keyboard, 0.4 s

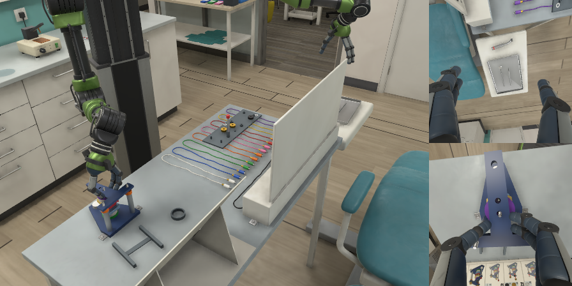R -369 783 921, 1 100 0, 58 -1 81, 30, tips 0 -24 145, 12 23 146, -12 24 146. L 504 594 1553, -1 100 0, -63 -1 77, 126, tips 0 75 145, 12 -74 147, -12 -74 147. Base. Camera 909, -2 55 83, 100 3 0

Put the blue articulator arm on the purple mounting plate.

R> x15
